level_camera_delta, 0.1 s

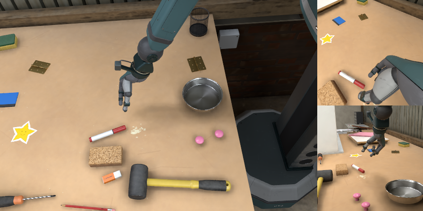R -163 810 545, -25 72 -65, -38 55 75, 29, tips 15 17 125, 15 77 126, 7 44 75. Camera 927, -4 83 55, 100 5 0

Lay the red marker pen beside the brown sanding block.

done
